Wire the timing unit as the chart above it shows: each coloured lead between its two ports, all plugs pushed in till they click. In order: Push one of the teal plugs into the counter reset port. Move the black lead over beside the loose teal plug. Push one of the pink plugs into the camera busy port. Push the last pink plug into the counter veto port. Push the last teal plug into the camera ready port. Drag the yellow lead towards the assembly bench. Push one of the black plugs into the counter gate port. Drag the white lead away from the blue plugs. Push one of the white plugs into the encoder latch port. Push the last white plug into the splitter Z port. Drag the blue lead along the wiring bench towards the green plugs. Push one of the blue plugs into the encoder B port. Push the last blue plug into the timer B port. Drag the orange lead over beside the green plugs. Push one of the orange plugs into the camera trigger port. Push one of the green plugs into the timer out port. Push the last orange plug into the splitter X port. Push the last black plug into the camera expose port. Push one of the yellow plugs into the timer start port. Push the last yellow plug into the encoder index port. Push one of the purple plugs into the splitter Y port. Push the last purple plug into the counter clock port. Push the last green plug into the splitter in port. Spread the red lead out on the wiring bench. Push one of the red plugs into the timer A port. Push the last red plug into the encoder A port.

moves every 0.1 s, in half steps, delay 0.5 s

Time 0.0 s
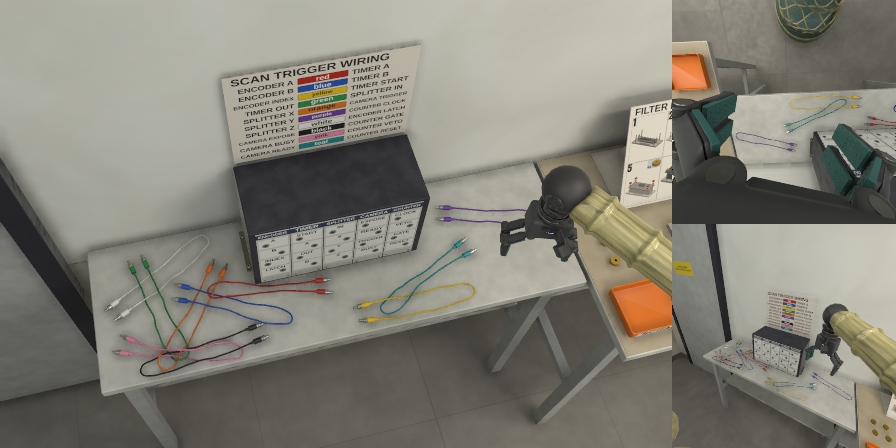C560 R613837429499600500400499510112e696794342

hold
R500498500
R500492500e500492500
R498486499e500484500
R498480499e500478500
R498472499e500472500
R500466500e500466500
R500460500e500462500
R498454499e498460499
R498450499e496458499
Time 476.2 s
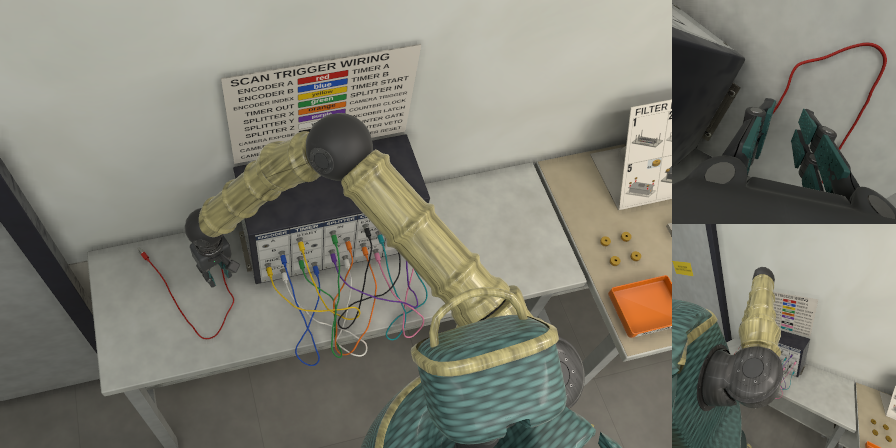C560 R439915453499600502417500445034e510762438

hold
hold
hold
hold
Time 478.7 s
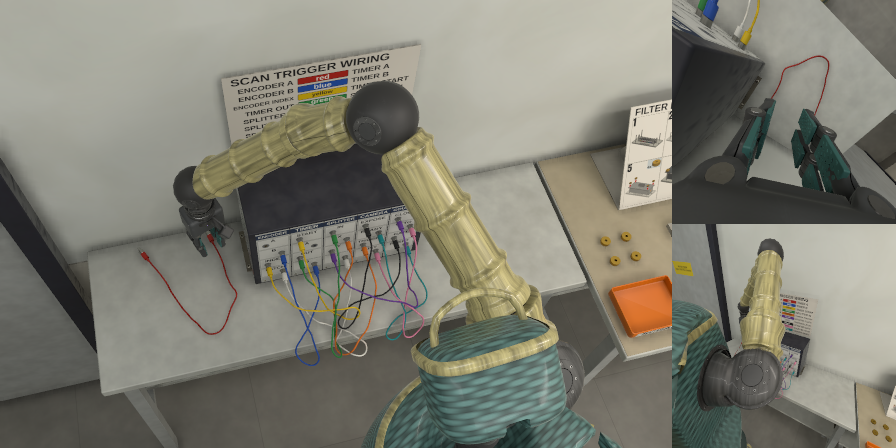C560 R439868453499600502417500445034e528732432

hold
hold
R477500506
R454498513
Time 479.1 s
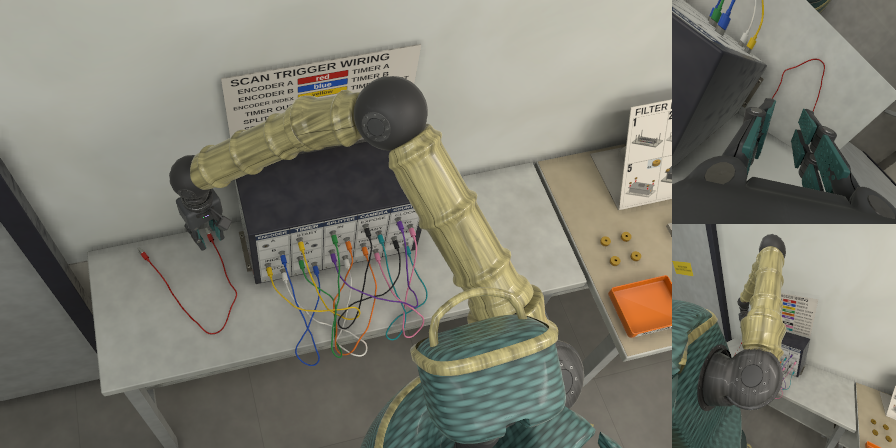C560 R439866453500600500417500445034e529732433

R424502523502498501500
R401508530502494501500
R396528531502494501500e435584507
R401552528501494502500
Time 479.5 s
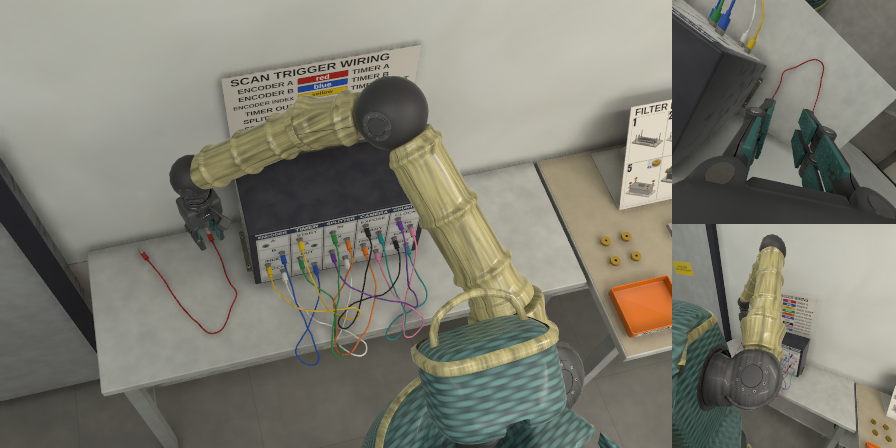C560 R439866453500600500417500445034e529732433

R417578525
R433598519501496502500
R448610513
R459614512503498503500
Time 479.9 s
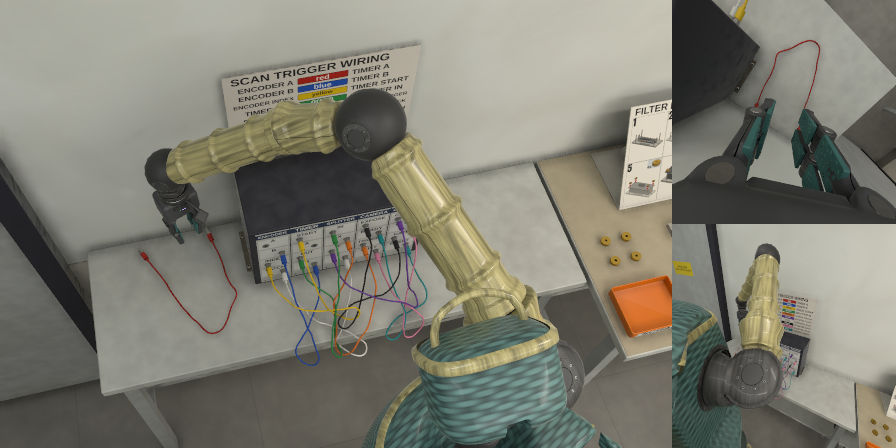C560 R420866458500600500418500442034e516747433

R470614510e465602500
R480608504e474596503
R491588503
R496560501
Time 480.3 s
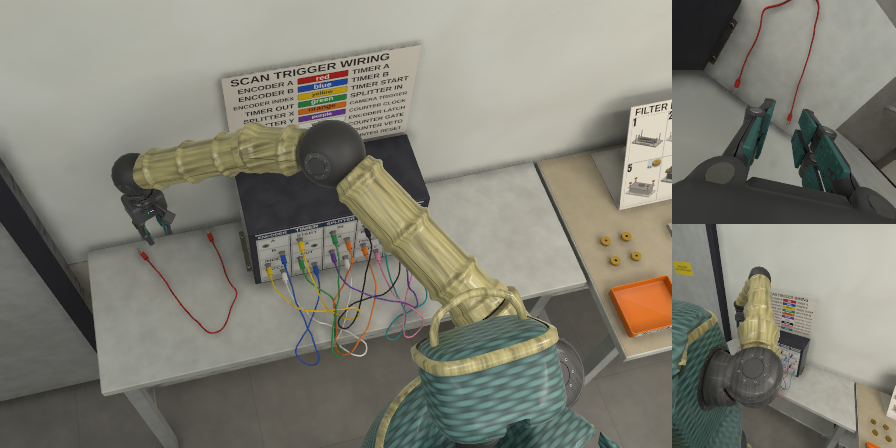C560 R403885464500600500420500440034e502771434

R500532500
R501512498
hold
hold
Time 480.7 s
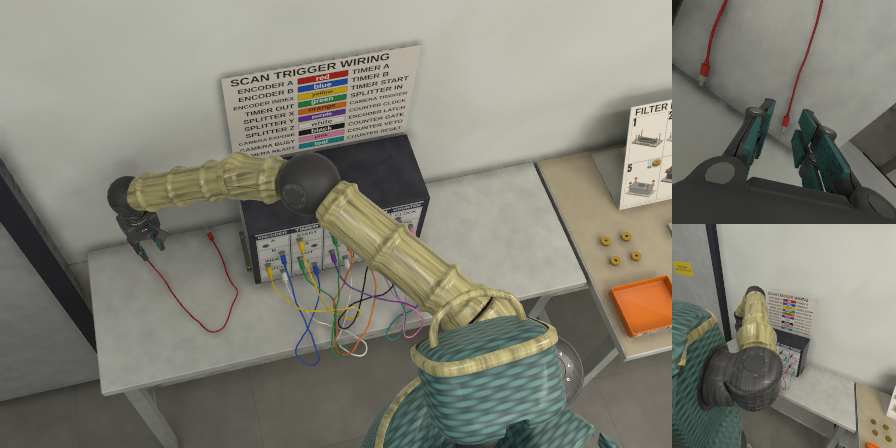C560 R397909466499600501421500439034e495792433

hold
R492518498500494500491
R484536497500488500500
R489540496
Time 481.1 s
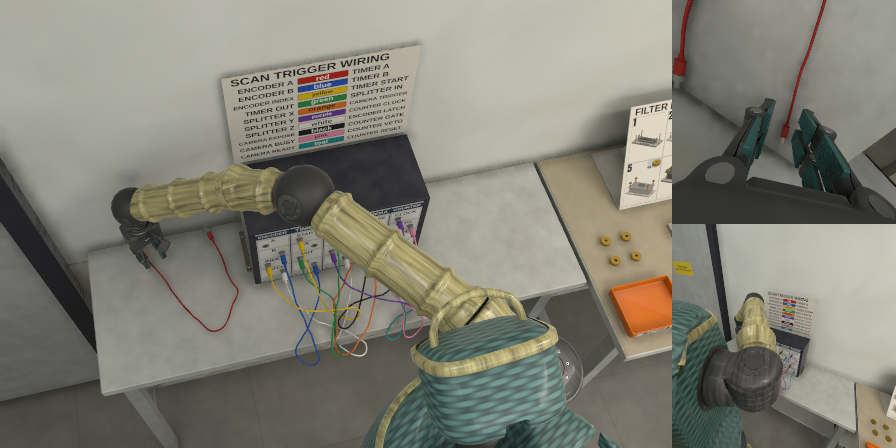C560 R397915466499600501421500439034e495795433

R496532499500498500500
R501524498
R501518498
R500510500
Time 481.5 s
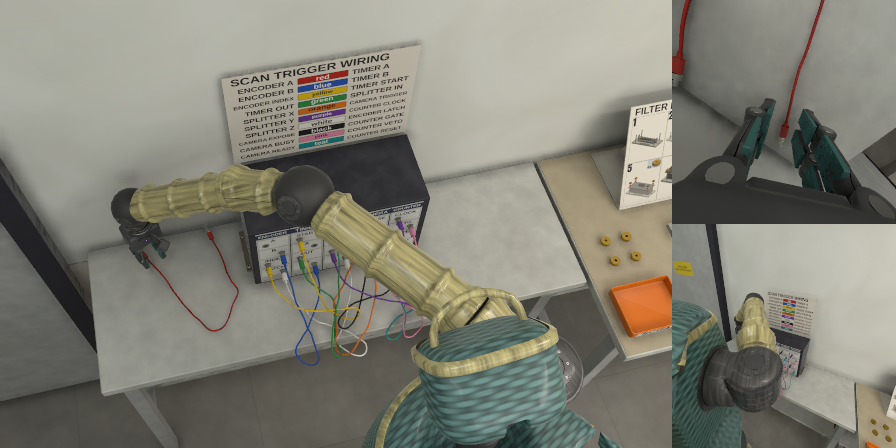C560 R396916466499600502422500438033e494796433

R500506500500500500475
hold
hold
hold
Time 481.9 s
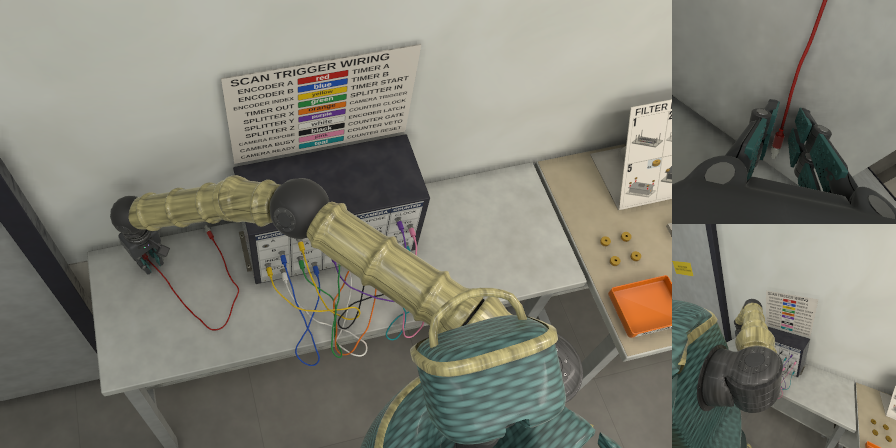C560 R394924465499600501424500435025e492805431

R500502500
R500494500
R500484500
R501464498
